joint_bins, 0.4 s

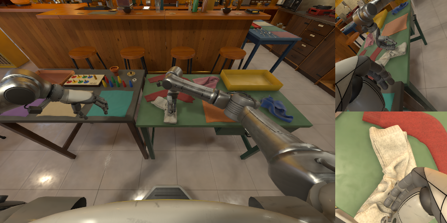R joints 62 24 -59 86 70 -98 67, 599 -19 860, -67 -1 -74, 74 0 -67, 18, tips 16 33 134, 25 68 135, 6 68 136, -11 68 131. L joints 8 87 -4 135 99 -58 -15, 461 343 999, 0 0 -100, -50 87 0, 69, tips 12 -8 134, 25 -94 135, 7 -93 135, -11 -94 131. Torso joints 720. Base. Head 0 50. Camera 133 2 1414, 64 0 -77, 0 -100 0

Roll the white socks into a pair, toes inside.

121 140 121 171 88 137 153 63 127 127 128 128 130 128 128 130 128 128 130 128 128 128 128 128 128 128 128 170 128 128 128 128 128 128 128 128 128 128 128 128 128 128 128 128 128 128
